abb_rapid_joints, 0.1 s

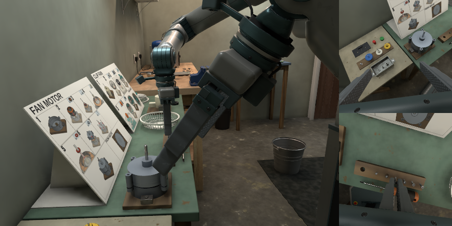R joints 59 50 -90 116 -119 77 74, 472 -256 72, 0 0 -100, -8 -100 0, 8. L joints 14 27 -6 135 -134 103 -2, 520 216 235, 45 -36 -82, -63 -78 0, 128. Torso joints 910. Base. Camera 603 570 403, -16 -94 -30, -98 18 -5
T_ROB_R: MoveAbsJ [58.6,50.4,-90.1,116.1,-119.4,77.4,73.8], vmax, fine, tool0;
T_ROB_R: g_MoveTo 7.9;
T_ROB_L: MoveAbsJ [13.8,27.2,-6.0,135.3,-133.8,103.3,-2.4], vmax, fine, tool0;
T_ROB_L: g_MoveTo 128.0;
Set_torso [910.4];
Set_base [0.0,0.0,0.0];

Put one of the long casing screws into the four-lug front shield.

T_ROB_R: MoveAbsJ [61.6,50.6,-88.3,118.9,-115.9,81.2,74.8], vmax, fine, tool0;
T_ROB_R: g_MoveTo 0.4;
T_ROB_L: MoveAbsJ [13.8,27.1,-5.9,135.3,-133.7,103.2,-2.4], vmax, fine, tool0;
Set_base [0.0,0.2,0.0];
